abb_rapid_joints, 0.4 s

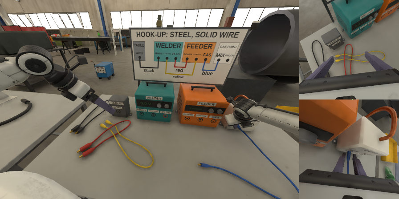R joints 92 17 -117 55 67 -60 28, 733 -263 69, 52 -34 -78, 25 -82 52, 29. L joints 98 100 -75 129 93 -82 22, 388 399 238, 47 -7 -88, -15 -99 0, 128. Torso joints 360. Base. Head 26 35. Camera 149 38 527, 74 36 -57, 43 -90 0
T_ROB_R: MoveAbsJ [92.4,17.5,-117.2,54.7,66.8,-59.8,27.9], vmax, fine, tool0;
T_ROB_R: g_MoveTo 29.3;
T_ROB_L: MoveAbsJ [97.8,99.8,-74.8,129.3,93.2,-81.9,21.9], vmax, fine, tool0;
T_ROB_L: g_MoveTo 128.0;
Set_torso [360.3];
Set_base [0.0,0.0,0.0];
Set_head [25.6,34.5];

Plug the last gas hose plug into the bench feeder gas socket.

T_ROB_R: MoveAbsJ [95.6,21.4,-116.8,61.9,66.3,-61.8,28.7], vmax, fine, tool0;
Set_base [0.3,0.0,0.0];
